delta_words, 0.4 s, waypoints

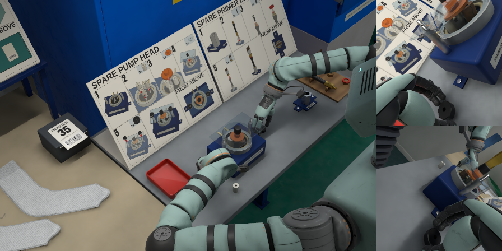R 213 1140 1105, 1 100 0, -71 0 -70, 34, tips 13 16 105, 20 62 106, 6 63 106. L 26 1140 895, 0 100 0, 42 0 -91, 34, tips 12 -16 104, 20 -63 105, 5 -62 105. Base. Camera 1160, -2 71 70, 100 3 0

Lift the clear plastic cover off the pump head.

R left 3 up 49 near 4 cw 8 close 4t500502500i500498500m500498500 L left 2 up 46 near 2 cw 2 close 10t501495500i500503500m500504499
